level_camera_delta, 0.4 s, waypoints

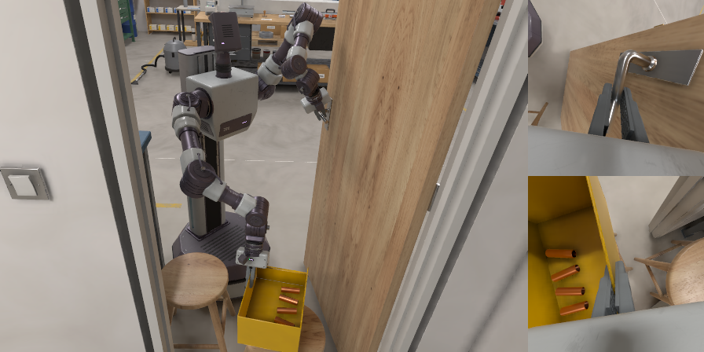R -14 1018 864, -8 89 -45, -98 1 20, 2. L 276 606 1449, 40 82 40, 85 -50 17, 15. Camera 1614, 2 53 85, 100 -4 0

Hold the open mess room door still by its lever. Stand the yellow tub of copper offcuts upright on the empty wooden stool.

R412498636502555498498 L500499499500500500485
